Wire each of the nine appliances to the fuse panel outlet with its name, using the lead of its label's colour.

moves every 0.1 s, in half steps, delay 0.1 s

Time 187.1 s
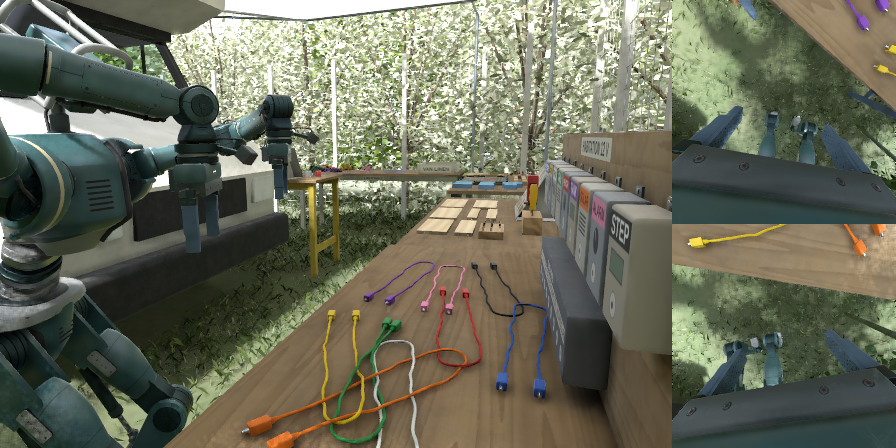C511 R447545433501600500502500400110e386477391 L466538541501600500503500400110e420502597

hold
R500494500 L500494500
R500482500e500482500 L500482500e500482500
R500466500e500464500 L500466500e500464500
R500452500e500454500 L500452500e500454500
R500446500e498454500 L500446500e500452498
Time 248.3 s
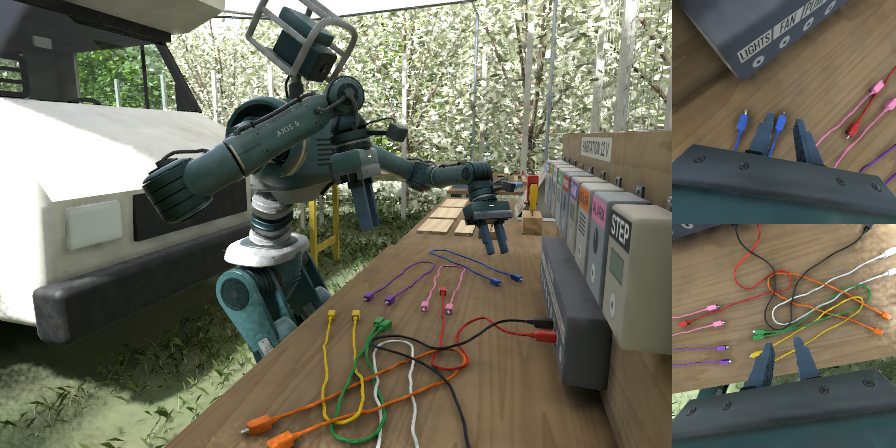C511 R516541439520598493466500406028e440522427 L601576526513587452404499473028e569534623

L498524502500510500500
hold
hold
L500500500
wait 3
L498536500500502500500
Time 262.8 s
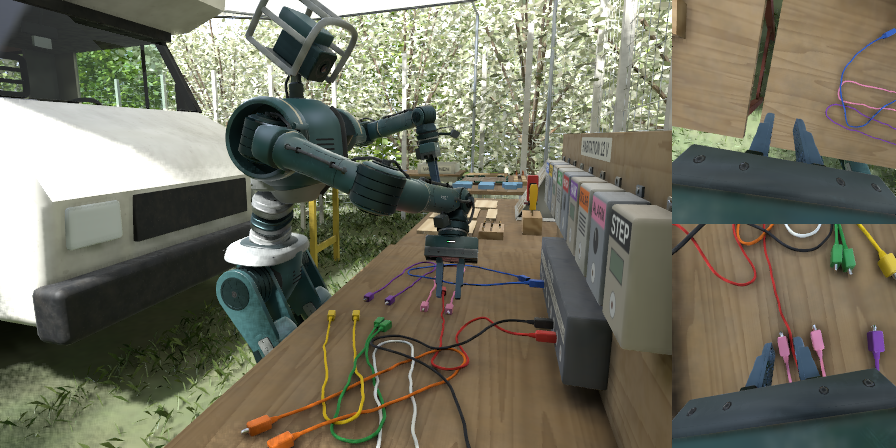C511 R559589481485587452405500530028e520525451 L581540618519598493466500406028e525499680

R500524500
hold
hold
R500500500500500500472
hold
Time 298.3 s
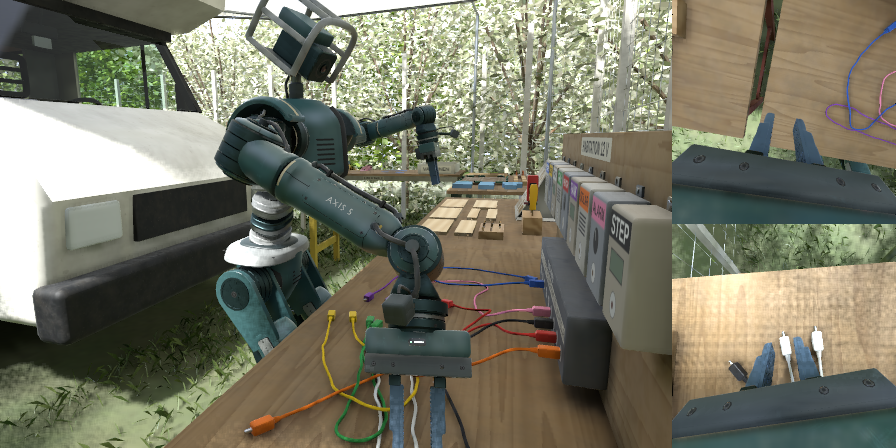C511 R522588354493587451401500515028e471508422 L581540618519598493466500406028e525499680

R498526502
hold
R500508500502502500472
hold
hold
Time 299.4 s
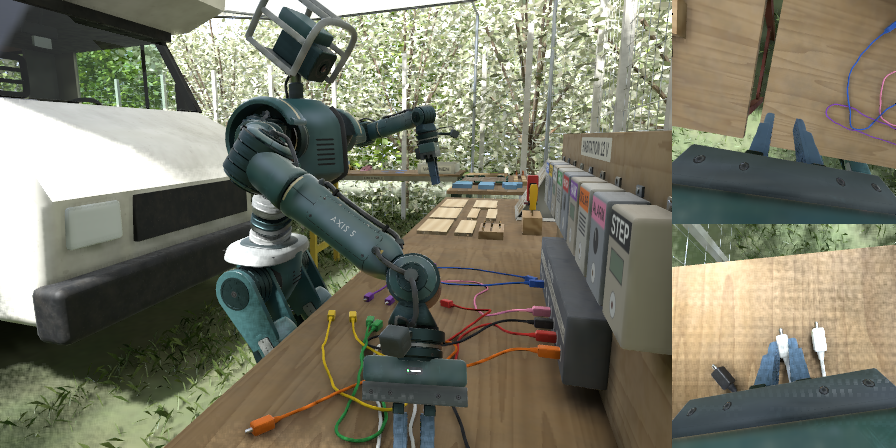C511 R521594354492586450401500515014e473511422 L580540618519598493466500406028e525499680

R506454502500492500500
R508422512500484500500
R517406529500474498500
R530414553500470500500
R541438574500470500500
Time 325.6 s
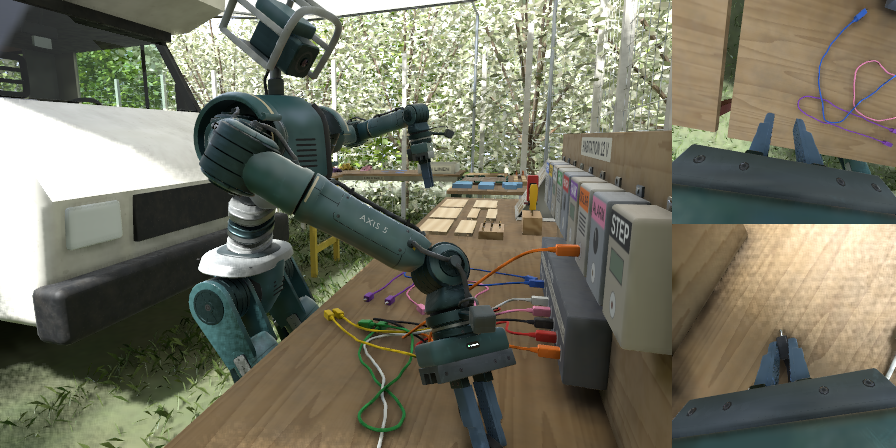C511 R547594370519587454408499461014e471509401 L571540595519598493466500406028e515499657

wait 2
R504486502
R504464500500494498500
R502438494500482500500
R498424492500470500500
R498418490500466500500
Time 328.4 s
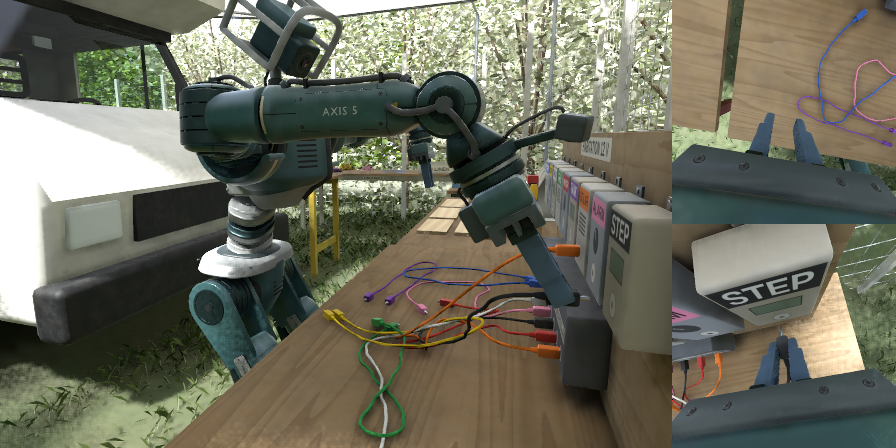C511 R558543356548586483466500406014e464497399 L571540595519598493466500406028e515499657

R516500491
R514504493
R514504493
R514504493
R514504495
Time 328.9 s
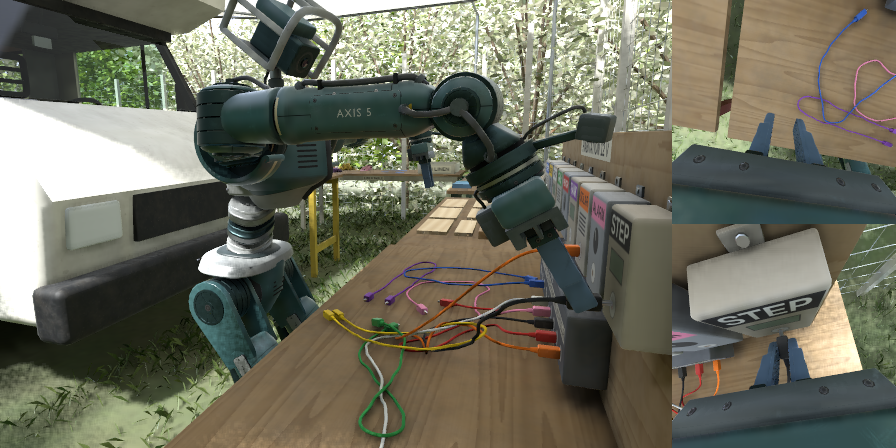C511 R562543353548586482466500406014e470497400 L571540595519598493466500406028e515499657

R512502496
R508502496
hold
hold
R514502493498502494500
R520504491496502490500
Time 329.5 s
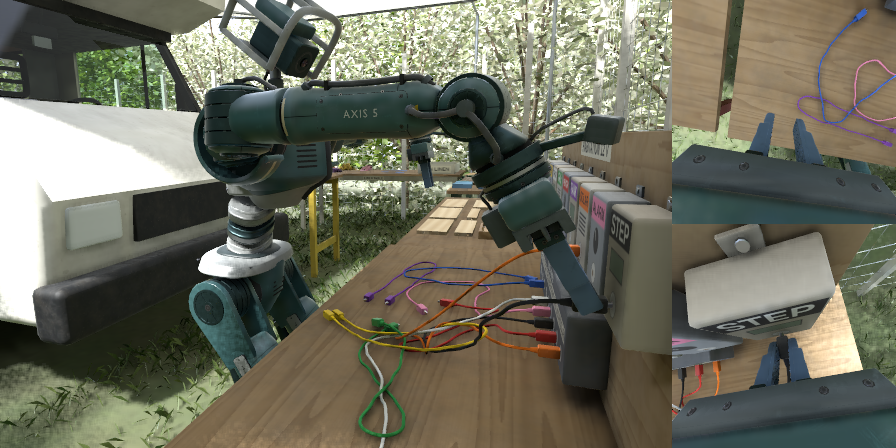C511 R563544353548586482466500406014e471497401 L571539595519598493466500406028e515499657

R520504491496500488500
R518506491496500488500e498500498
R520504491498500494500
R518504491500500500500
R518504491500500506500
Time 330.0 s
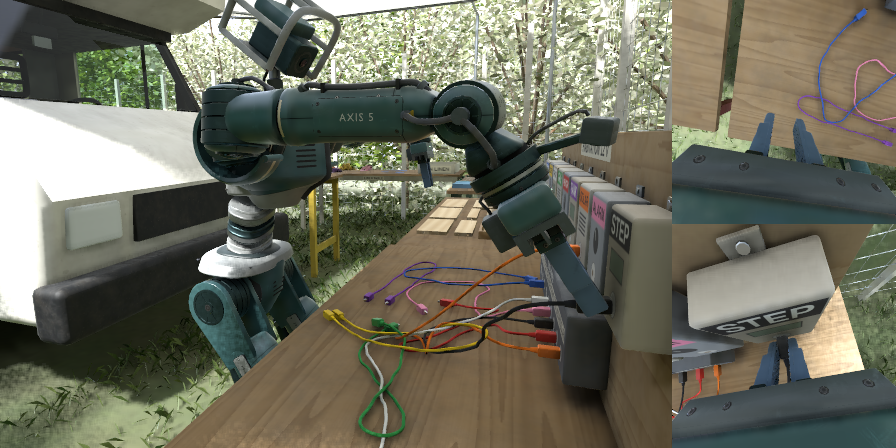C511 R564544353551584482466500406014e471497401 L570539595520598493466500406028e516499657

R518504491502500508500
R520504491500502504500
hold
hold
hold
R508502496
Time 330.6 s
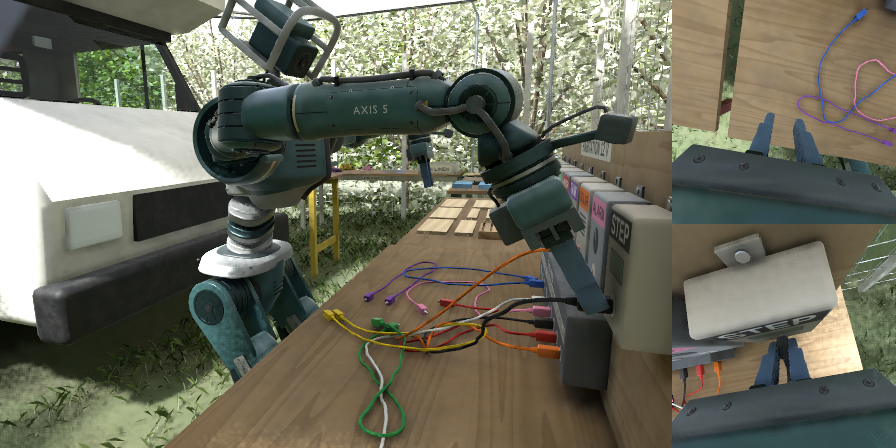C511 R564544353545588484466500406014e476496402 L570539595520598493466500406028e515499657

R498500500498500496500
R496500502
hold
hold
R500500502500500500514
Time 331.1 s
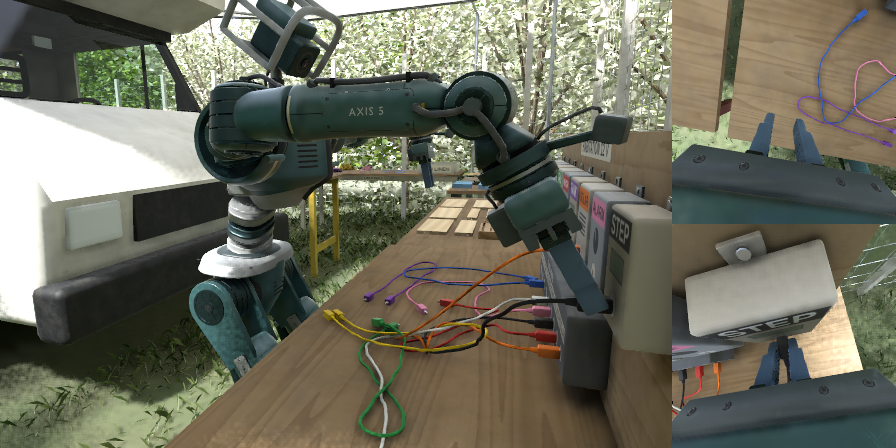C511 R564544353547587483466500406014e473496401 L571540595519598493466500406028e515499657

hold
hold
hold
hold
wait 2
R486482505 L493506480500510498500
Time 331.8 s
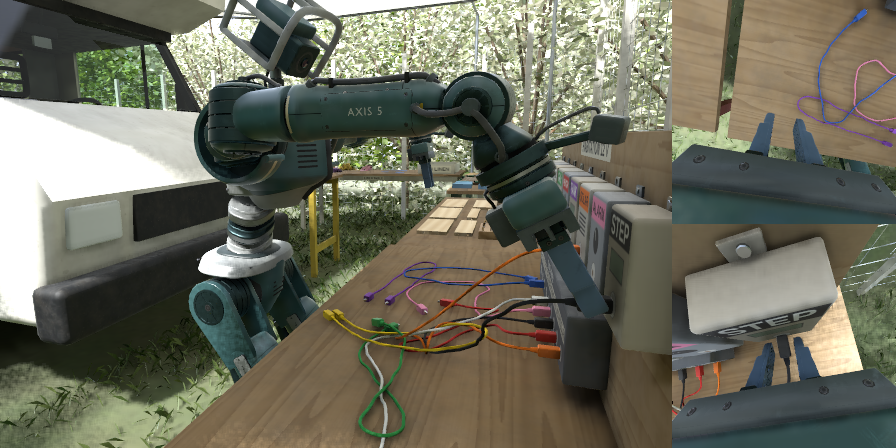C511 R563544353547587483466500406028e472496401 L571540595519598493466500406028e515499657

R466464511 L484514457498520496500
R443450520 L473524431496532494500
R423448529502500502500 L465530413496542494500
R411458539502500506500 L462532403496546494500
R408474548504498510500 L464532401494546494500
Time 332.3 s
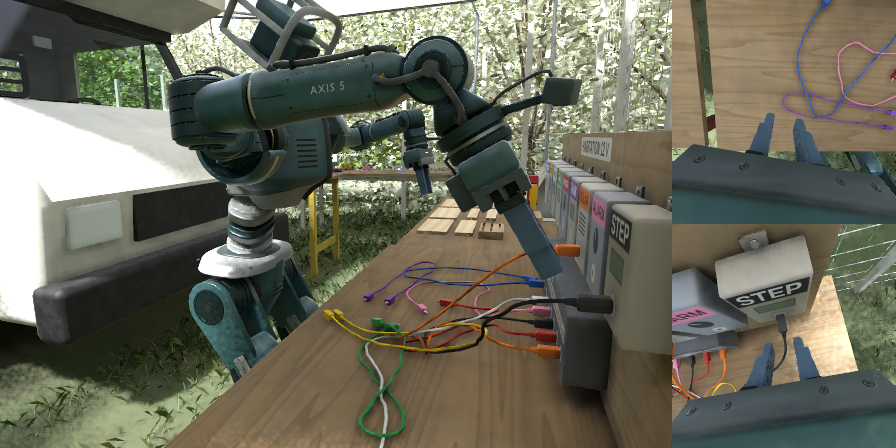C511 R552534357547587483465500406028e458494399 L566544581521597486445500416028e522503655

R412492563504498512500 L462532403494546494500
R421504579507500514500 L462532403492546494500
R433512589507500514500 L462530405492544494500
R440518594507500514500 L462532403492546496500
R444520596507500514500 L460532403492546496500
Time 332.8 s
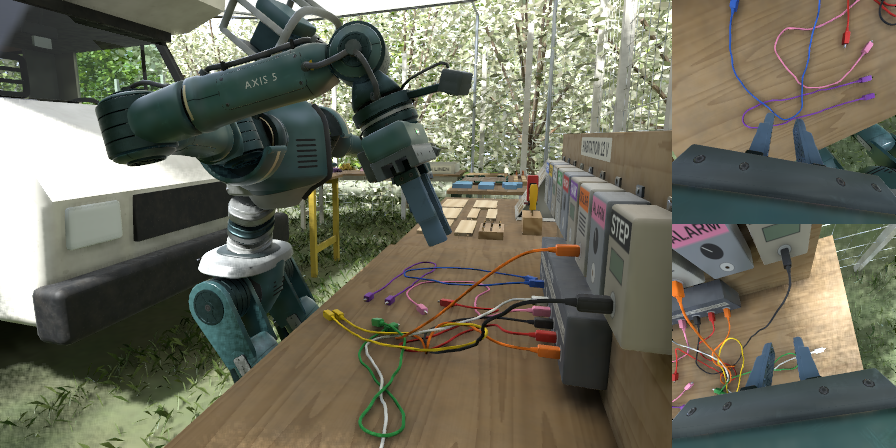C511 R528532378537592486465500406028e435500400 L555554551516594471413500451028e543518639

R446522598507498516500 L460532403490546496500
R446524598507498516500 L460530403490546498500e543544422
R446524596507500514500 L458530406492544498500e539540420
R448522594507500514500 L458530404490544498500
R453518584504498512500 L458532406490546500500
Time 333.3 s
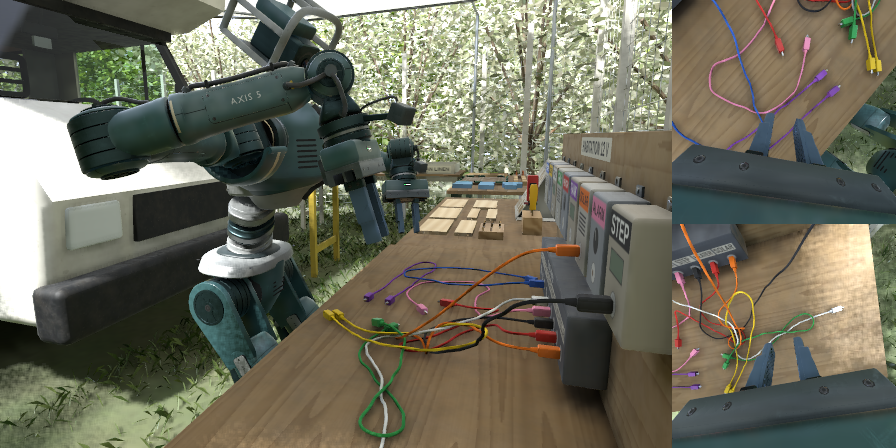C511 R514537401526596490466500406028e427503402 L545562527505592460401500488028e553529621

R466514563504498510500 L460534407490546500500
R478510543504500506500 L460536407490546502500
R489506520 L463544417492542502500
R496502506502500502500 L467548433492538502500
R500500502e504506500 L480544461494530502500
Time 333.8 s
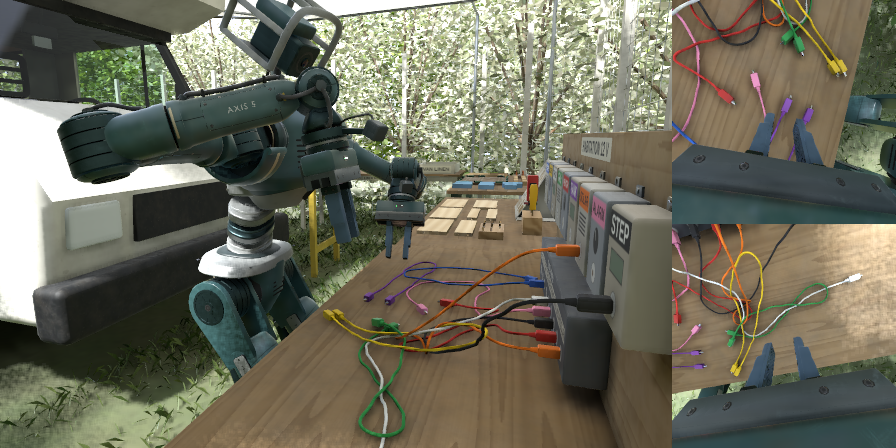C511 R506540416520598492466500406028e424504404 L535572502485588455405500531028e557539599

Re504508500 L491534486496518502500
L498520498498508500500
hold
L500500500
hold
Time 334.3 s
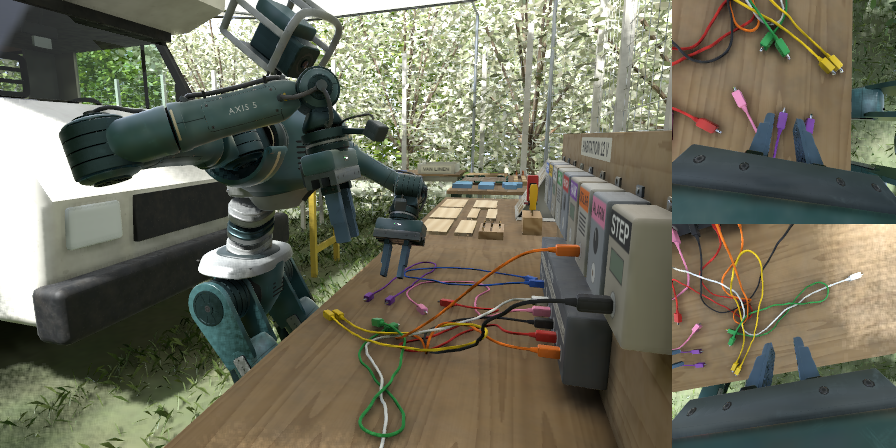C511 R506540416520598493466500406028e424505403 L532580497478587456411500545028e556543594

hold
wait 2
L498536500500502500500
L496570500
L496570500500502500500
L498548498
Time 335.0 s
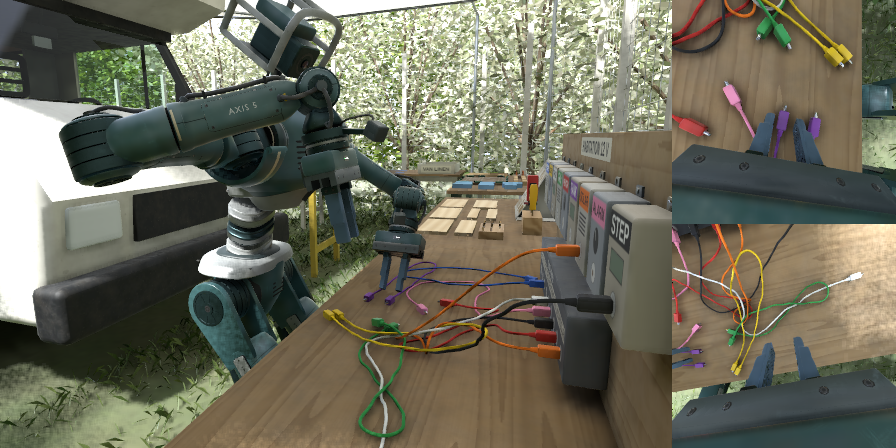C511 R506540416520598493466500406028e424505403 L531591497477587456411500546028e553547595

L498526500
L500510500
hold
L500502500500500500472
hold
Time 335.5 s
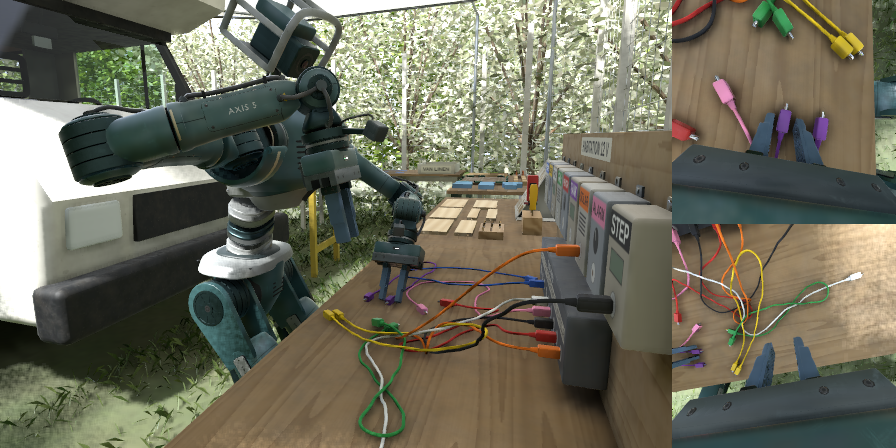C511 R506540416520598493466500406028e424505403 L531594497477587456412501547026e552548595

hold
hold
hold
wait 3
L500482500500496502500e504488500
L502460500500490502500
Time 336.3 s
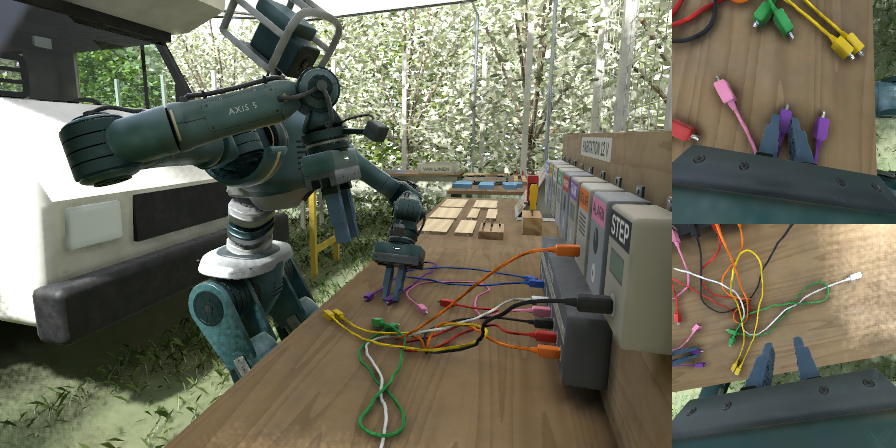C511 R506540416520598493466500406028e424505403 L531594497477587456412501547014e552548596

L510438496500474500500
L516428493500456500500
L529428485500450500500
L543434478500448500500
L555446472500448500500
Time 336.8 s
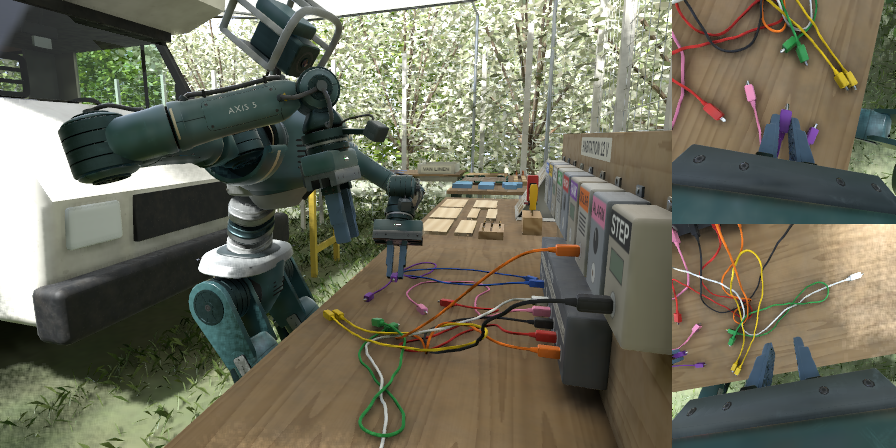C511 R506540416520598493466500406028e424505404 L535578495490586450402500520014e554544595

L565458469500448500500
L571472467500448500500
L575482465500448500500
L575488463500448498500
L575490465498448498500
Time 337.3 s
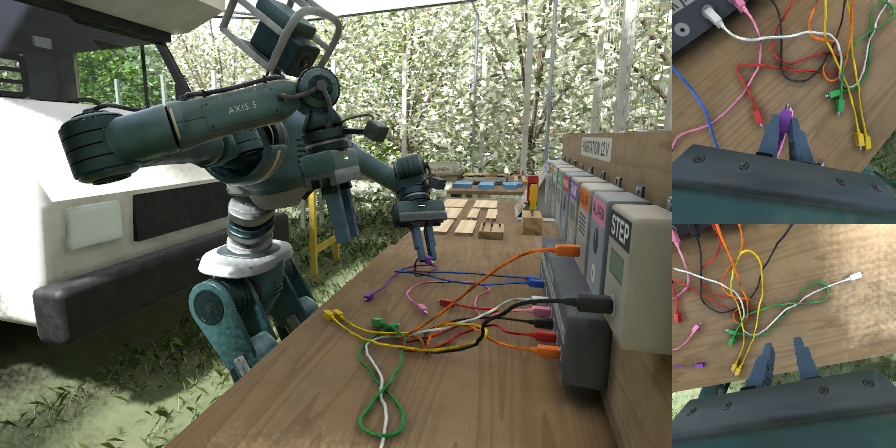C511 R506540416520598493466500406028e424505404 L555567486517586453406500466014e557542581

L575492467498448498500
L575496467500450500500
L575504469500450500500e498486446
L575512471500448498500
L571524475500448498500
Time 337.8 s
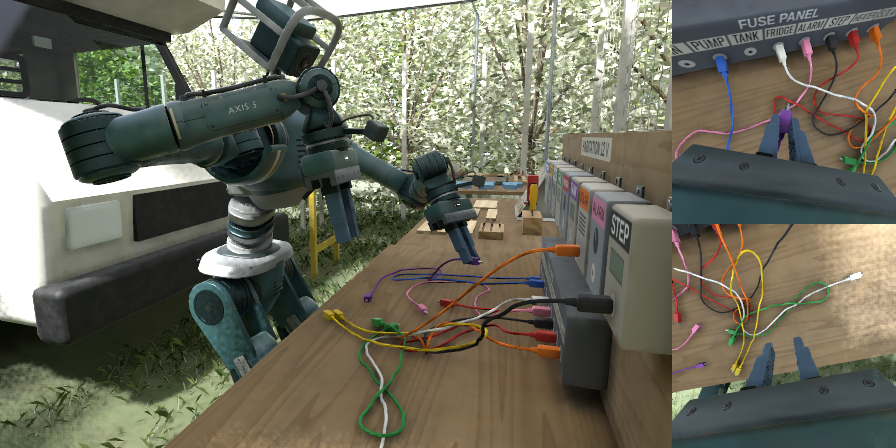C511 R506540416520598493466500406028e424505403 L573566478536586464429500429014e556540570

L567536479500450498500
L559546484500460498500
L551552486500470498500
L538546491498484500500
L524534493
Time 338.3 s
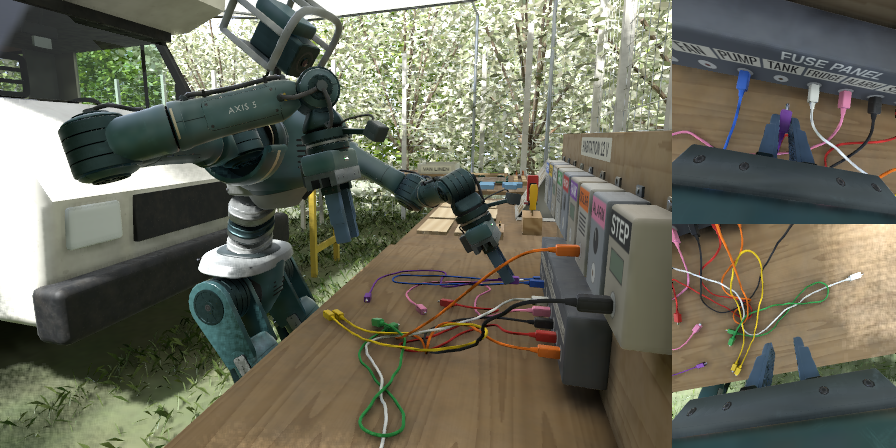C511 R506540416520598493466500406028e424505404 L591576473548586482464501407014e552540556

L512520498500500500500
hold
hold
hold
L500500500
hold
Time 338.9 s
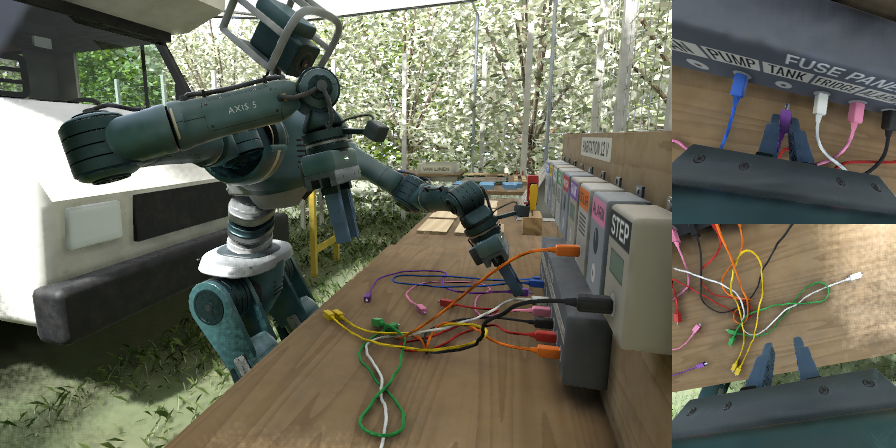C511 R506540416520598493466500406028e424505404 L594581472549586483466500406014e551540555

hold
L508498502
L514496503
L518494505
L520494505
L520498503
L520502499500498500500
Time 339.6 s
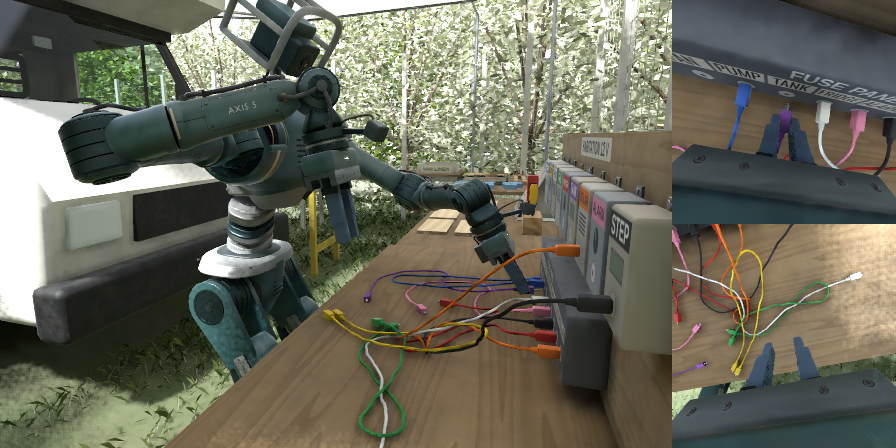C511 R506540416520598493466500406028e424505404 L598580473549586482466500406014e552539555

L516504493
L514504493
L514504495
L516502495
L514502495
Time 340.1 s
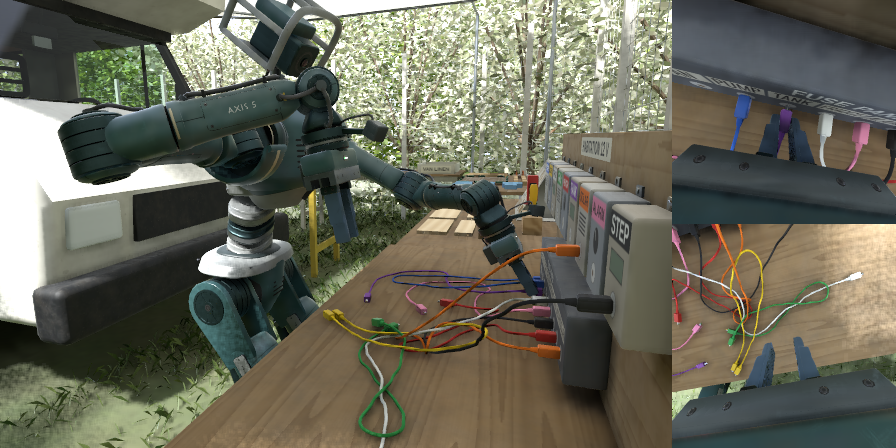C511 R506540416520598493466500406028e424505404 L602581472548586483467500406014e551537552

hold
hold
L516504493498502492500
L522504491496502488500
L522506491494500488500
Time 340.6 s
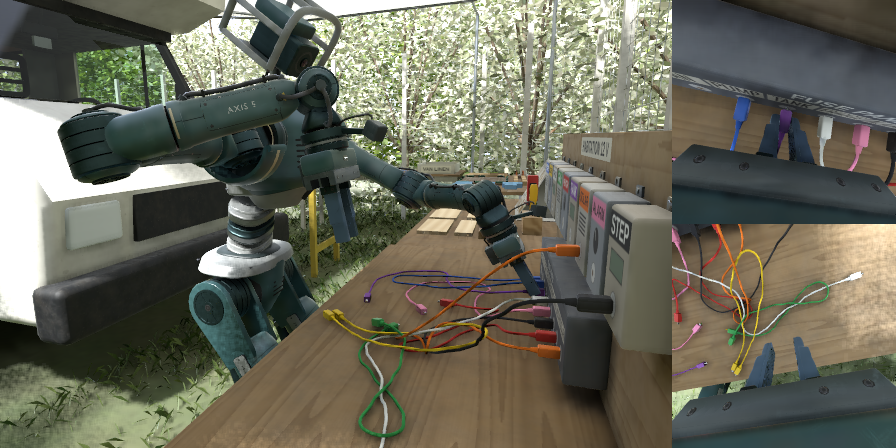C511 R506540416520598493466500406028e424505404 L602581472549586483467501406014e551537552

L524506491494500490500
L524506491496502494500
L524504491498502500500
L524504491502500504500
L524502491502500508500
